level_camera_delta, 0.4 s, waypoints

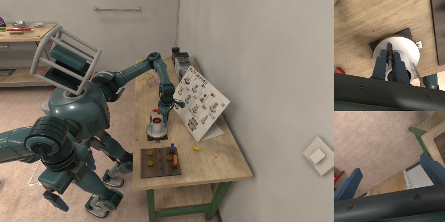R -230 488 237, 0 100 0, 29 0 96, 110. L 13 716 739, -2 100 -1, -47 -2 -88, 12. Base. Camera 820, 2 66 75, 100 -3 0

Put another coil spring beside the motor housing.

R500500500 L500511499503500499515 B500500500
